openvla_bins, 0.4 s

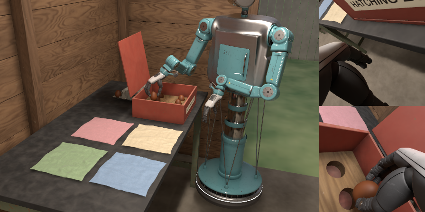R -35 -71 1967, -8 92 38, -97 2 -24, 37, tips 16 20 124, 21 71 125, 4 73 125. L 304 62 1956, 6 89 46, 67 -38 64, 96, tips 15 12 123, 21 -106 124, 4 -106 125. Base. Camera 1618, 1 -92 -39

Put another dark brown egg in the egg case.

127 141 131 128 129 129 59 128 128 128 128 128 128 128 128 128 128 128 128 128 128 128 255 128 128 128 128 128 128 128 128 128 128 128 128
